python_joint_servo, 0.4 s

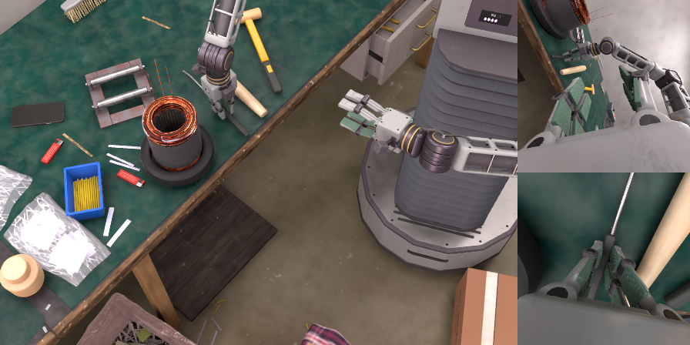R joints 30 106 -77 99 99 -42 115, 281 -687 19, 0 -2 -100, -83 56 -1, 15. L joints 49 9 -73 94 -66 38 -154, 364 -317 269, -33 -93 -13, -4 -13 99, 60. Torso joints 384. Camera 1294 -199 1641, -45 -18 -87, -29 96 -4
right.servo_j([0.519, 1.858, -1.349, 1.735, 1.733, -0.739, 2.013])
right.gripper.move(0.015)
left.servo_j([0.861, 0.151, -1.276, 1.634, -1.145, 0.669, -2.679])
left.gripper.move(0.060)
torso.move(0.384)

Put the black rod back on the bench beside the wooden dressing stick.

right.servo_j([0.518, 1.853, -1.350, 1.732, 1.734, -0.739, 2.011])
right.gripper.move(0.000)
left.servo_j([0.861, 0.147, -1.275, 1.627, -1.144, 0.671, -2.682])
